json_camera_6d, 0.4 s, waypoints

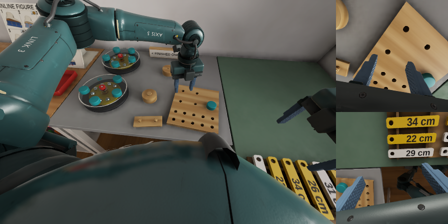R 309 68 298, -1 58 82, 7 82 -57, 106. L 67 -101 537, 0 59 81, 98 -15 11, 54. Base. Head 17 54. Camera 466, 0 -58 -81
{"right": {"position": [0.309, 0.068, 0.298], "rotation": [0.998, -0.051, 0.047, 0.069, 0.815, -0.575], "gripper": 0.106}, "left": {"position": [0.067, -0.101, 0.537], "rotation": [-0.186, -0.794, 0.578, 0.982, -0.149, 0.112], "gripper": 0.054}, "base": [0.000, 0.000, 0.000], "head": [0.301, 0.949]}

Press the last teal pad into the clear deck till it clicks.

{"right": {"position": [0.309, 0.068, 0.299], "rotation": [0.998, -0.050, 0.048, 0.069, 0.816, -0.575], "gripper": 0.106}, "left": {"position": [0.190, -0.063, 0.521], "rotation": [-0.185, -0.795, 0.578, 0.983, -0.151, 0.108], "gripper": 0.054}, "base": [0.000, 0.000, 0.000], "head": [0.300, 0.949]}
